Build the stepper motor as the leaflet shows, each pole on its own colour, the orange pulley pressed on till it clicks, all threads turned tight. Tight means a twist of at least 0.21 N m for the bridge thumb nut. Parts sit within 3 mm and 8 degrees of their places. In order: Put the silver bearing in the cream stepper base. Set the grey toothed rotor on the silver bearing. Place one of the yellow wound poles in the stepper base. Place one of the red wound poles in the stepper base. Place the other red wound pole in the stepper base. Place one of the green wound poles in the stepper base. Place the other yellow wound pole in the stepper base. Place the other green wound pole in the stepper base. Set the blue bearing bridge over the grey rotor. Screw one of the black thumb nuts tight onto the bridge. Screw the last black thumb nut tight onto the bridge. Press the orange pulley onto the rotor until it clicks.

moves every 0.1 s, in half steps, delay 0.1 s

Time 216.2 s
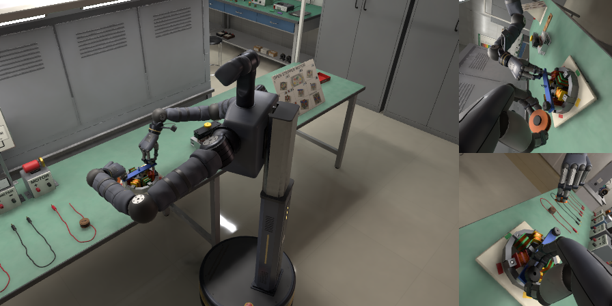C536 R404780615500600501464501407028t514524625i525567625m506567625r490543555l478541550e477743673 L375766560466583545444520420033t516477624i524429625m507429625r490458556l478459551e430716466

R508492494490420502500t501498500i499503500r500499503l501498505
R520490482476464500500i499502500r500498506l500499504
R526492478468492498500t501501500r500499504l500499506
R522492476466500496500t503506499 Lt501480495i498511497m499510496r500499499
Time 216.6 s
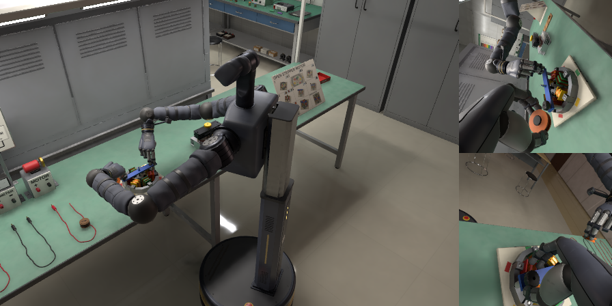C536 R407778612501599489510489401041t513515625i524571625m506571625r490541561l478540555e474743669 L375766560466583545444520420033t516477624i524429625m507429625r490458556l478459551e430716466

R508494470474500498500t502510499r500500502
R492498462t501511499r500500502l501500502
R478500466t498511499r500500502
R464500482t494508499r500500502
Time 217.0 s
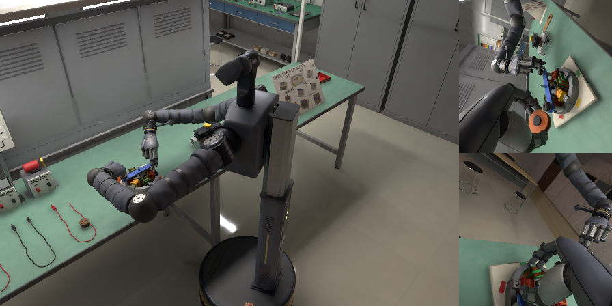C536 R409777607502597474510474404037t521520625i524571625m506572625r490541564l478539559e474746667 L375765560466583545444520420033t516477624i524429625m506429625r490457556l478459551e430716466

R464502504t493504499
R472502522500500500500t495500500r500499501
R484502532t497497500
R496500534t499494501
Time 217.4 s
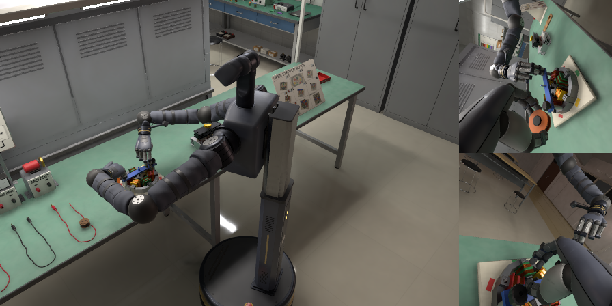C536 R402777606503597474510474404026t514530623i524571625m506572625r490541565l479539560e469743663 L375766560466583545444520420033t516477624i524429625m506429625r490457556l478459551e430716466

R510500532t500491501
R522502526t502490502
R532502514t505491502
R536502500t508494501
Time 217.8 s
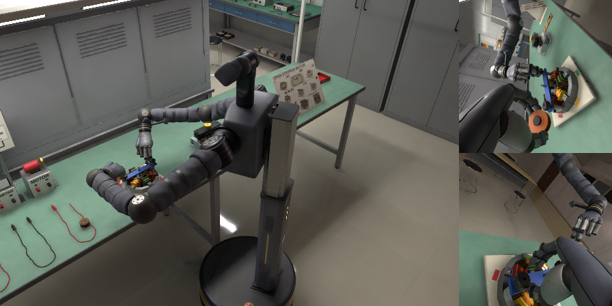C536 R402777612502597474510474404032t508525623i524571625m506572625r490540566l479539560e471743666 L375766560466583545444520420033t516477624i524429625m506429625r490457556l478459551e430716466

R532502484t510498501
R522502472t510503500
R510502464t507507500
R496500460t503510499 Lt500479495
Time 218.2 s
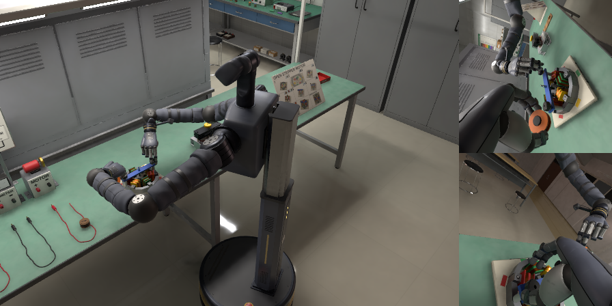C536 R408777610502597474510474404043t518513625i524571625m506572625r490540566l479539560e475746668 L375766560466583545444520420033t516477624i524429625m506429625r490457556l478459551e430716466

R482500468t499511499
R468498480t495510499
R462500500
R468502520t491500500
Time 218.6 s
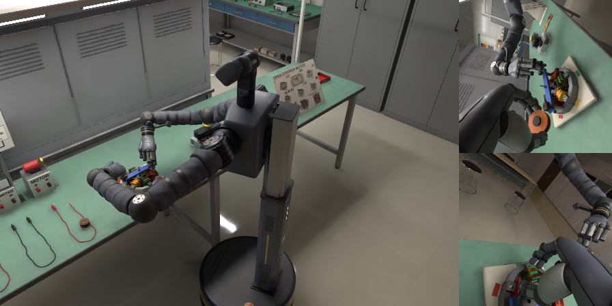C536 R405777604503597474510474404030t524526624i524571625m506572625r490540566l479539560e472745664 L375765560466583545444520420033t514478625i524430625m506429625r490457556l478459551e430716466

R482502532t491496501
R496502536t492492502
R510502534t495489502
R522504528t499488502
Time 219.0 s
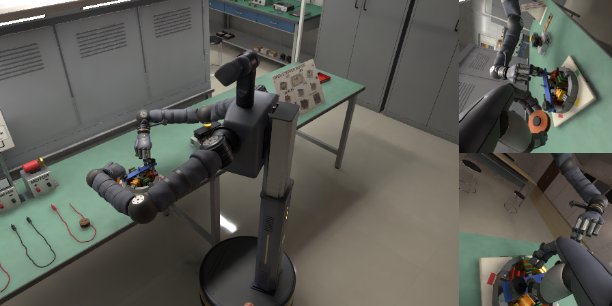C536 R401777610502596474510474404026t511531623i524571625m506572625r490540566l479539560e470743664 L375766560466583545444520420033t514478625i524430625m506429625r490457556l478459551e430716466

R530504514t503489502
R536502500t507492501
R532502486t510497501
R522502472t511502500 Lt503479494
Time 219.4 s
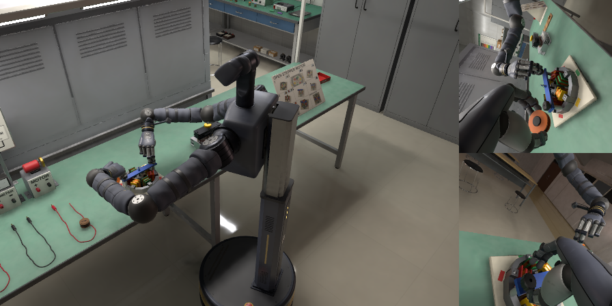C536 R407777612502597474510474404042t508514625i524571625m506572625r490540566l479539560e475746668 L375766560466583545444520420033t514478625i524430625m506429625r490457556l478459551e430716466

R510502464t509506500e500504494
R496500460t505510500
R480500466t500512499
R468500480t496511499
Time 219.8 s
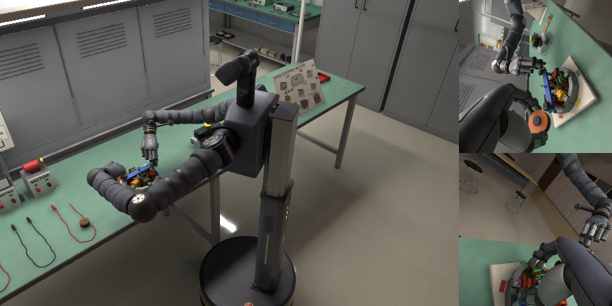C536 R408778607502597474510474404042t522514625i524571625m506572625r490540566l479539560e474746666 L375765560466583545444520420033t515478624i524430625m506429625r490457556l478459551e430715466

R464498500t493508499
R468500520t491502500
R480504530508500502500t491497500
R496506530522500502500t492493501
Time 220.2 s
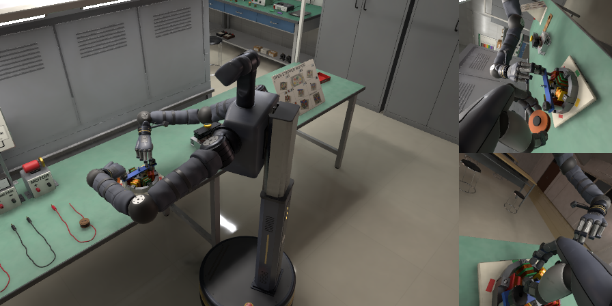C536 R402777606503597474510474404025t520531623i524571625m506572625r490540566l479539560e469743662 L375766560466583545444520420033t515478624i524430625m506429625r490457556l478459551e430715466

R510510532532502504500t494489502
R522514532536500504500t499487502
R522512526528500502500t503488502
R512504512t506492501
